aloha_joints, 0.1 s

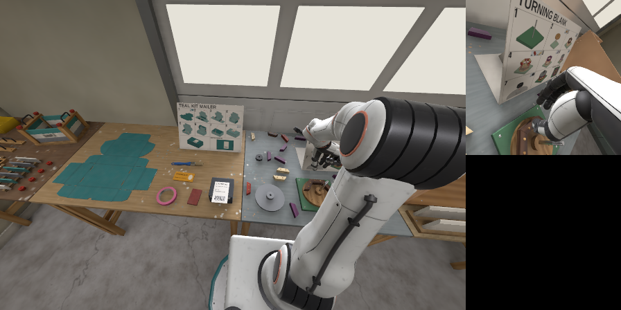R joints 15 14 119 -67 45 72, 548 -238 147, -14 -7 -99, 50 -86 -1, 33, tips 21 39 177, 33 94 178, 9 94 178, -14 57 92, -31 56 84. Torso joints 576. Base. Camera 18 163 799, 65 6 -76, 9 -100 0
[0.255, 0.248, 2.069, -1.165, 0.783, 1.263, 0.24, 0.021, 0.039, 0.177, 0.033, 0.094, 0.178, 0.009, 0.094, 0.178, -0.014, 0.057, 0.092, -0.031, 0.056, 0.084, 0.576, 0.000, 0.000, 0.000]

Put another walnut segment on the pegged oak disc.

[0.178, 0.293, 2.020, -1.136, 0.772, 1.294, 0.24, 0.021, 0.039, 0.177, 0.033, 0.093, 0.178, 0.009, 0.094, 0.178, -0.014, 0.058, 0.093, -0.030, 0.056, 0.084, 0.576, 0.000, 0.000, 0.000]
